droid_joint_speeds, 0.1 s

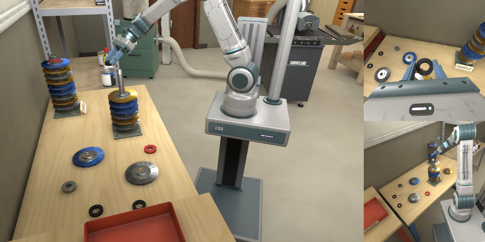R joints 99 24 -2 100 65 51 75, 107 -595 361, 61 -46 -64, -60 -80 0, 44. Torso joints 508. Base. Camera 1102 27 730, -82 -23 -52, -28 96 1

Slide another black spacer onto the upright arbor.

[-0.03, -0.31, 0.01, 0.49, 0.13, -0.11, -0.19, 0.69, 0.000, 0.000, 0.000, 0.00]
